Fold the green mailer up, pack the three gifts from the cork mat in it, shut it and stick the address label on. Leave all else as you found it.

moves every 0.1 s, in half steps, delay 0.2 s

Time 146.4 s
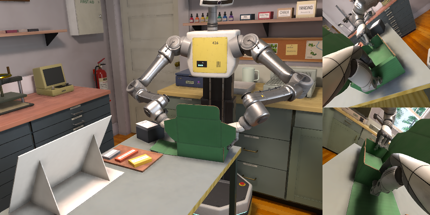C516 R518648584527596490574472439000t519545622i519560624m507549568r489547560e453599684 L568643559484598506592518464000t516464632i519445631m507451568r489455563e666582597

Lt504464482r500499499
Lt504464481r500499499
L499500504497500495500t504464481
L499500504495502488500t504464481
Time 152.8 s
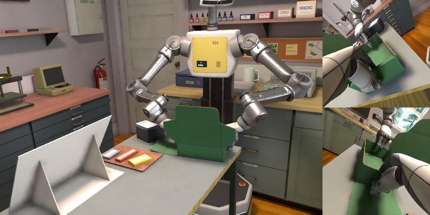C516 R518648584530595495574474438000t519545622i519561625m507549567r489547560e454598683 L567644560486599505592515464008t515470633i518440632m507451566r489454561e665582597

Lm500500502
hold
Rt504513494i502489494
R502510501504500499500t505521488i504480488m500500502r500500501 L501506502
R502512501t506529482i506473481 L501508502
R502516499507500498500t506529482m500500501 L499510502
R504518499t505529482i506473481 L499512502501502498500
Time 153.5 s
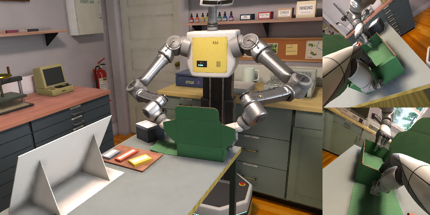C516 R518648584530595496573474437000t519545622i520561625m507549567r489547560e454598682 L567644560486599505592515464008t515470633i518441632m507451566r489454561e664582597

R504518499507502498500t504528484i507471479 Lt500499500
Rt504528484 Lt500501501i499491503m500502512r500503508
Rt504529484 L501510502i499494503m500502515r500503510
Rt504529484m501500500r500501500 Li499496503
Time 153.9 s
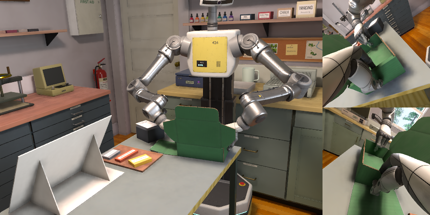C516 R518648584531595497574474437000t519545621i519560624m506549567r489546560e454598681 L567644560487599505592514463008t515470633i518441632m507451565r489454561e664582596

Rt504529484 Li500502501
Rt504529484 Li500504500
Rt504529484 Li501506500
Rt504529484 Li500506500
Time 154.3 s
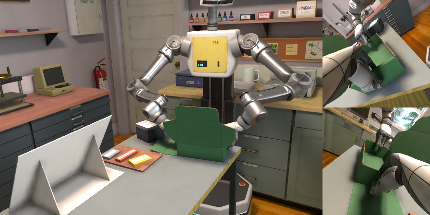C516 R518648584531595497574474437000t519545622i519560624m506549567r489547559e454597681 L567643560486599504592515463010t515471634i517435636m507455571r489457571e664582596

Rt504529484 L499518502502500499500i501505500
Rt504529484 Lt500498500i500505500
Rt504529484 Lt501489498i502509497m499498508r500500499
Rt504529484 Lt503474492i504523489m499498506r500500497
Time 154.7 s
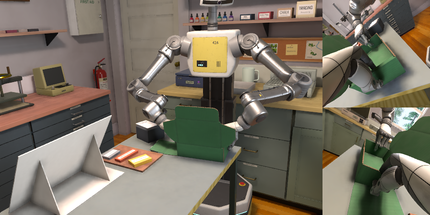C516 R518648584531595498574475437000t519545621i519560624m506549567r489547559e454597680 L567643560486599504592515464007t515471634i517441636m507455571r489457571e664582596

Rt504529484 Lt505461484i508534479m500498503
Rt504529484 Lt505457479i508537474m500498501r500500497
R508508494t504529484 Lt505458479i508537475m500499500r500500497
R512498487t504529484 Lt505458479m500499499r500500497
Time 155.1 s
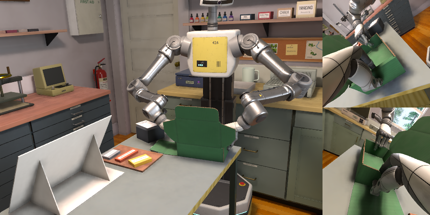C516 R518648584531595498574474437000t519545621i519560624m506549567r489547559e454598680 L567644560486599504592515464000t516466634i519447634m507453570r489457569e664582597

R513494485501496504500t504529484 Lt505458479r500499497
R511494489493490510500t504530483 L499514504t505459479r500499497
R512492495489486511500t504530483i506472479 Lt505459479m500501500r500499497
R511492499487484511500t503526486i505476483 Lt505459480r500499497
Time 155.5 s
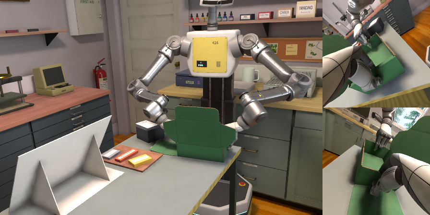C516 R519648582529596498575476439000t519544622i519559624m506549567r489547559e455597678 L567644559487599504592514464000t516465633i518447634m507451568r489457565e664582596

R509492498490490507500t501511495i502489494 Lt505459480
Rt500499500i499500500r500500499 Lt505459480r500499498
Ri500501500 Lt505459479r500499499
Rt500499500i500501500 Lt505459480r500498499
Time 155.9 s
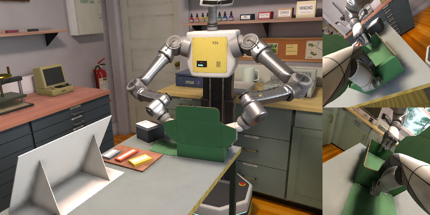C516 R520647582521598493583479449000t519544622i520559624m507549567r489547560e455595676 L567644559487599505592514464000t516465633i518447634m507451568r489455562e664582596

R498500499i500501500 Lt505459480
Rt500498500i500502500 Lt505459480
Rt499494499i499506499m500499503r500499503 Lt505459480
Rt499491500i499508499m500499506r500498505 Lt505459480
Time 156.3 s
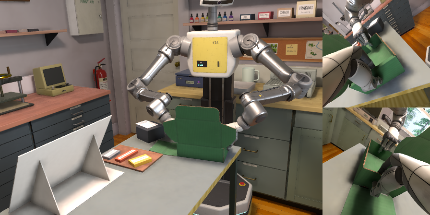C516 R521647581521597493583478449000t518542622i519561625m507549567r489547559e455595676 L567644559487599505592514464000t516465633i518447634m507451568r489453560e664582596

Rt499491500i499508499m500499506r500498505 Lt505459480
Rm500500507r500499506 Lt505459480
Rm500500506r500499506 Lt505459480
R499498502m500499506r500499506 Lt505459480
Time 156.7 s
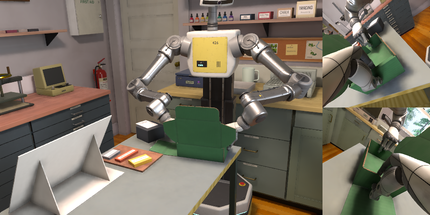C516 R521647581521597493583478448008t517534622i518568624m507548572r489545563e455595676 L567644559487599505592514464000t516465633i518447634m507451568r489453560e664582596

R499478502t499496500i499504500m500499505r500500502 Lt505459480
R499452502t499492500i499507500m500500504r500499503 Lt505459480
R498426501499498502500t498490500i498510500m500500502 Lt505459480
R493414502499496502500i499507500m499500500 Lt505459480
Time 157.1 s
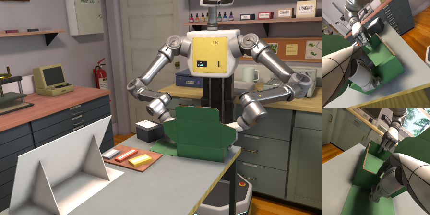C516 R521645581521597493583478448013t516531622i518572624m507547579r489544570e455595676 L567644559487599505592514464000t516465633i518447634m507451568r489453560e664582596

R467428505498494501500m500500499 Lt505459480
R435456511496490499500 Lt505459480
R411482515496488501500 Lt505459480
R403498514498488501500 Lt505459480
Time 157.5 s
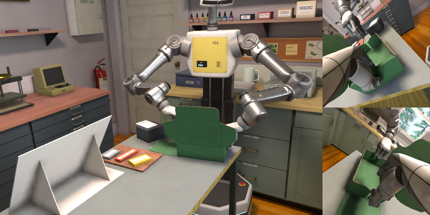C516 R518629582520598492584479451027t515521622i516581624m506547581r489543572e449588676 L567644559487599505592514464000t516465633i518447634m507451568r489453560e664582596

R402506516498488501500 Lt505459480
R406510515498488501500 Lt505459480
R424526512498490501500 Lt505459480
R442546509498492501500 Lt505459480
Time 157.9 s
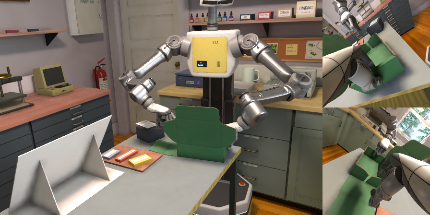C516 R498628585520597490588478459027t515521622i516581624m507547580r489543572e442582681 L567644559487599505592514464000t516465633i518447634m507451568r489453560e664582596

R463558506499494502500 Lt505459480
R478556504 Lt505459480
R487546503 Lt505459480
R491536502 Lt505459480
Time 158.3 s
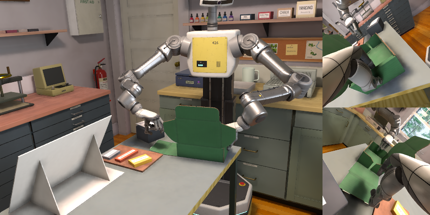C516 R485636587520597490591477465027t515521622i516581624m507547580r489543572e442584684 L567644559487599505592514464000t516465633i518447634m507451568r489453560e664582596

R493522502 Lt505459480
R498508501 Lt505459480
Lt505459480
Lt505459480
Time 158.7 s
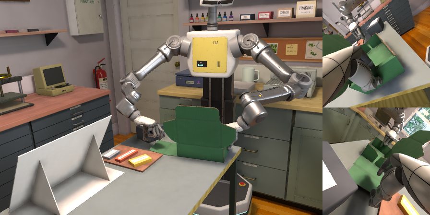C516 R483644587520597490591478465027t515521622i516581624m507547580r489543572e444587683 L567644559487599505592514464000t516465633i518447634m507451568r489453560e664581596

Lt505459480
Lt505459480
R499504502 Lt505459480
R501518502 Lt505459480
R503530503500498500500 Lt505459480
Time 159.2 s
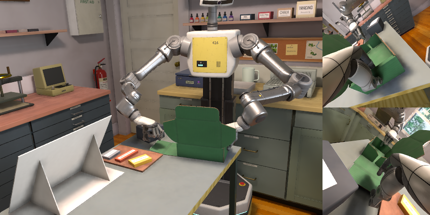C516 R483644587520598490591478465027t515521622i516581624m507547580r489543572e444587683 L567644559487599505592514464000t516465633i518447634m507451568r489453560e664581596

R503530503 Lt505459480
R503526503 Lt505459480
R503522503e507504491 Lt505459480
R504516501500498500500 Lt505459480
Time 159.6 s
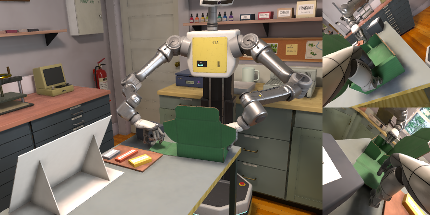C516 R483649587520598490591478466027t515521622i516581624m507547580r489543572e446589683 L567644559487599505592514464000t516465633i518447634m507451568r489453560e664582596

R509506496 Lt505459480
R516500494 Lt505459480
R518498495 Lt505459480
R516496496 Lt505459480
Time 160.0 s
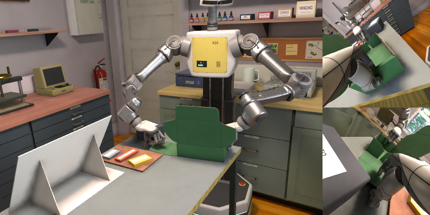C516 R484653587520598491592478467027t515521622i516581624m507547580r489543572e447590682 L567644559487599505592514464000t516465633i518447634m507451568r489453560e664581596

R511488499 Lt505459480
R507478498 Lt505459480
R507472498t501504500 Lt505459479
R509470496t501505500 Lt505459480
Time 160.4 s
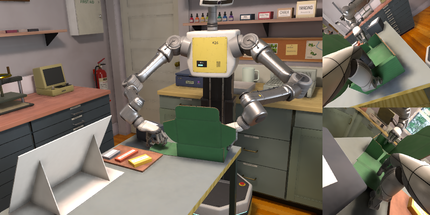C516 R487652586520598491592478467031t514517622i516581624m507547580r489543572e448590681 L567644559487599505592514464000t516465633i518447634m507451568r489453560e664581596

R513468497t501505500 Lt505459480
R518468495t501505500 Lt505459480
R521468493t501504500 Lt505459480
R523470492 Lt505459480
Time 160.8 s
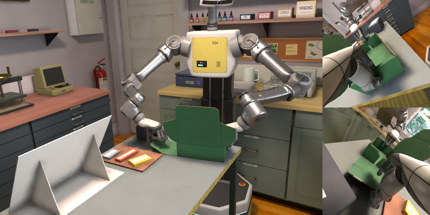C516 R489646586520598491592478467028t515520622i516581624m507547580r489543572e446588681 L567644559487599505592514464000t516465633i518447634m507451568r489453560e664581596

R527472493t500502500 Lt505459480
R516478496t500501500 Lt505459480
R483486508 Lt505459480
R454504514t500500499 Lt505459480
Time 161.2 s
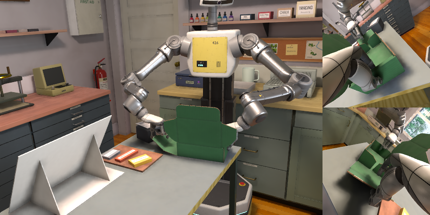C516 R493640584520598491592478467026t515522622i516581624m507547580r489543572e446586679 L567644559487599505592514464000t516465633i518447634m507451568r489453560e664581596

R443534511 Lt505459480
R453546504t500499499 Lt505459480
R477530502t500499500 Lt505459480
R494508500 Lt505459480
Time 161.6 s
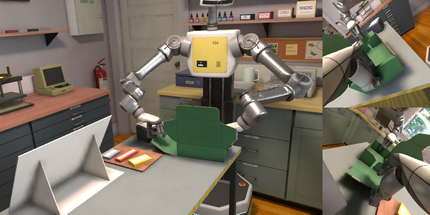C516 R487641585520597491592478467026t515522622i516581624m507547580r489543572e445586681 L567644559487599505592514464000t516465633i518447634m507451568r489453560e664582596

Rt500499501 Lt505459480
Lt505459480
Rt500499500 Lt505459480
Lt505459480
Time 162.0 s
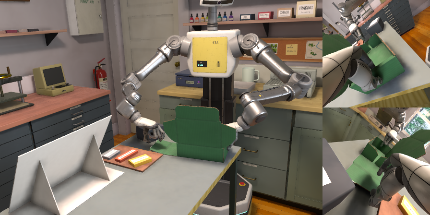C516 R483645585520598491592478467027t515521622i516581624m507547580r489543572e446587681 L567644559487599505592514464000t516465633i518447634m507451568r489453560e664582596

R500500500 Lt505459480
Lt505459480
Lt505459480
Lt505459480
Lt505459480
R500500500 Lt505459480
R496516499 Lt505459480
R493536496e514508487 Lt505459480
R502538494e517510484 Lt505459480
R514526494e516510486 Lt505459480
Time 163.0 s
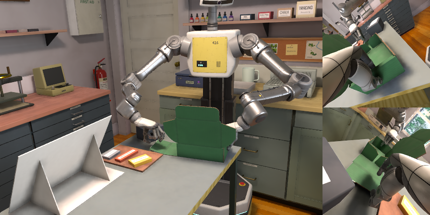C516 R483646585520598491592478467028t515520622i516581624m507547580r489543572e446587680 L567644559487599505592514464000t516465633i518447634m507451568r489453560e664582596

R535512495e513510489 Lt505459480
R553502496 Lt505459480
R555488503 Lt505459480
R547472509 Lt505459480
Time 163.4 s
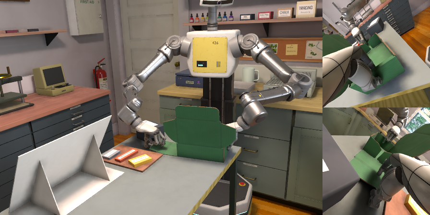C516 R486653584520598491592478467028t515520622i516581624m507547580r489543572e449590678 L567644559487599505592514464000t516465633i518447634m507451568r489453560e664582596

R540458505 Lt505459480
R536454498t501506500 Lt505459479
R531450492t501507500 Lt505459480
R529448492t501507500 Lt505459480
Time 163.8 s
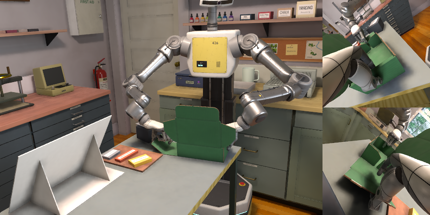C516 R495649584520598491592478467032t514516622i516581624m507547580r489543572e448590679 L567644559487599505592514464000t516465633i518447634m507451568r489453560e664582596

R532448490t501506500 Lt505459480
R534450489 Lt505459480
R541454487 Lt505459480
R546458484 Lt505459480
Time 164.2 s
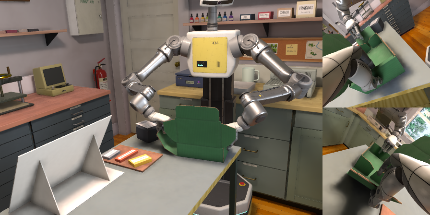C516 R502637582520598491592478467028t515520622i516581624m507547580r489543572e448587677 L567644559487599505592514464000t516465633i518447634m507451568r489453560e664582596

R553464481t500501500 Lt505459480
R557472481e520490464 Lt505459480
R562482480 Lt505459480
R565490476t500501500 Lt505459480
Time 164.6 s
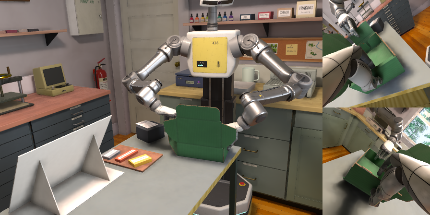C516 R512628578520598491592478467026t515522622i516581624m507547580r489543572e450584671 L567644559487599505592514464000t516465633i518447634m507451568r489453560e664582596

R565502476t500502499 Lt505459480
R560510479r500500499 Lt505459480
R518496495498500499500 Lt505459480
R465472513t502513499 Lt505459479
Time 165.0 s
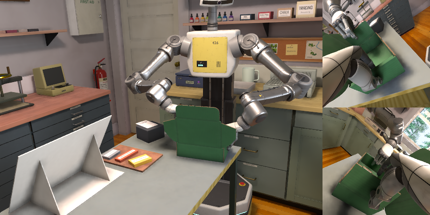C516 R525626574520598491592479467034t514514623i516581624m507547580r489544572e456584663 L567644559487599505592514464000t516465633i518447634m507451568r489453560e664582596

R424470529t501508499 Lt505459480
R407490536t501505499 Lt505459480
R407512536 Lt505459480
R412524534t500501500 Lt505459480
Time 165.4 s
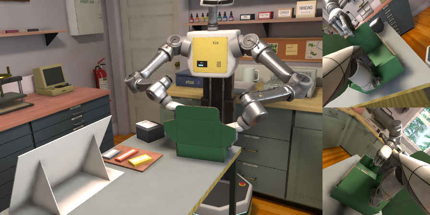C516 R524623574519598490592479467026t515522622i516581624m507547580r489543571e453582665 L567644559487599505592514464000t516465633i518447634m507451568r489453560e664582596

R421522530t499497501 Lt505459480
R431510524t499496501 Lt505459480
R456502517t499496501 Lt505459480
Lt505459480
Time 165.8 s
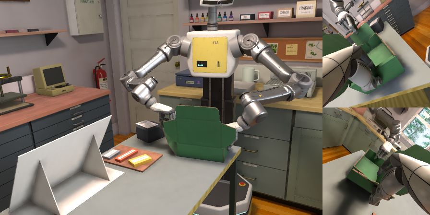C516 R503626582520597490592478467024t515524621i516581624m507547580r489543571e445582676 L567644559487599505592514464000t516465633i518447634m507451568r489453560e664582596

Lt505459480
Lt505459480
Rt500501500i500499500 Lt505459480
R488492497496500491500t500502499i500498499 Lt505459480
